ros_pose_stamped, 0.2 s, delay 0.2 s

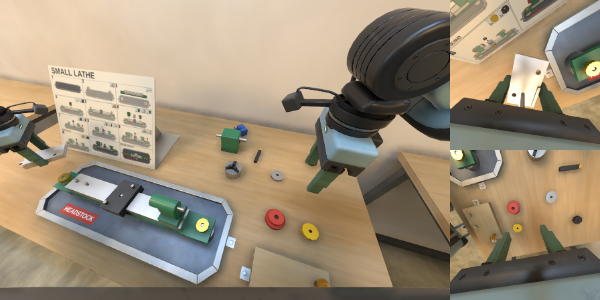R 377 -179 189, 1 0 -100, 95 -30 0, 61. L 522 583 78, 1 0 -100, -86 -50 -1, 56. Base. Head 0 46. Camera 197 0 443, 69 0 -72, 0 -100 0
right_pose: {position: {x: 0.3774, y: -0.1787, z: 0.1887}, orientation: {x: 0.808, y: 0.590, z: 0.003, w: 0.001}}
right_gripper: {position: 0.0609}
left_pose: {position: {x: 0.5215, y: 0.5826, z: 0.0780}, orientation: {x: -0.867, y: 0.499, z: -0.005, w: 0.001}}
left_gripper: {position: 0.0557}
base: {forward: 0.0000, left: 0.0000, turn_left: 0.000}
head: {pan: 0.001, tilt: 0.808}

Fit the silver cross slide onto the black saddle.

right_pose: {position: {x: 0.3773, y: -0.1788, z: 0.1886}, orientation: {x: 0.808, y: 0.590, z: 0.003, w: 0.001}}
left_pose: {position: {x: 0.5089, y: 0.5530, z: 0.0870}, orientation: {x: -0.702, y: 0.712, z: -0.006, w: 0.001}}
left_gripper: {position: 0.0457}
base: {forward: 0.0001, left: -0.0002, turn_left: 0.000}
